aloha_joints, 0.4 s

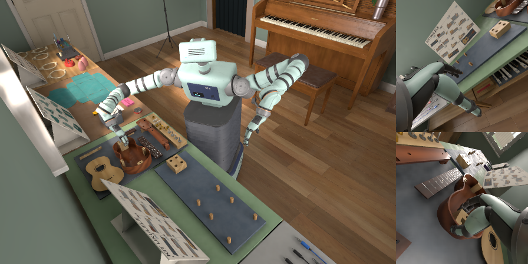R joints 48 74 -15 95 126 -88 -15, 568 -328 50, 0 0 -100, 46 89 0, 33, tips 13 17 104, 20 62 105, 6 62 105. L joints 63 131 -38 124 135 -51 16, 472 360 200, 0 0 -100, -94 34 0, 81, tips 13 10 103, 18 -89 104, 3 -90 105. Torso joints 90. Base. Camera 1336 504 1003, -68 -32 -66, -38 92 -7
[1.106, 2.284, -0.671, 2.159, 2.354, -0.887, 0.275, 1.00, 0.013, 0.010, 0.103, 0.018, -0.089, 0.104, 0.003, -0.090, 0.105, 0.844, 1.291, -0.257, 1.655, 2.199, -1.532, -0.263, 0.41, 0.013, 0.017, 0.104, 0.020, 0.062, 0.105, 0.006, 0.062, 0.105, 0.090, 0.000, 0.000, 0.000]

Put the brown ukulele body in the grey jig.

[1.107, 2.285, -0.672, 2.159, 2.354, -0.886, 0.274, 1.00, 0.013, 0.010, 0.103, 0.018, -0.089, 0.104, 0.003, -0.090, 0.105, 0.885, 1.325, -0.260, 1.660, 2.247, -1.564, -0.227, 0.23, 0.014, 0.036, 0.099, 0.019, 0.052, 0.103, 0.005, 0.051, 0.101, 0.090, 0.000, 0.000, 0.000]
